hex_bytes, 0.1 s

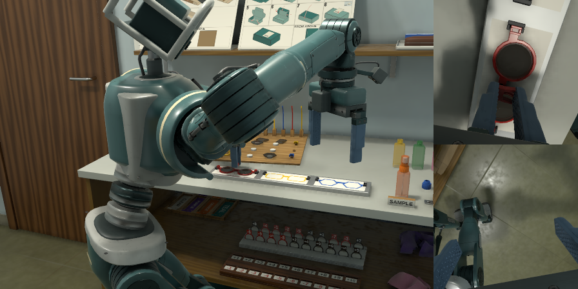R 214 278 802, 0 100 0, 42 0 -91, 110. L 41 518 1381, 0 100 0, -40 0 -92, 18. Base. Camera 1365, -1 31 95, 100 5 0

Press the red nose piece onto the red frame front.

800800800800800800000800800800800800800E74800800800
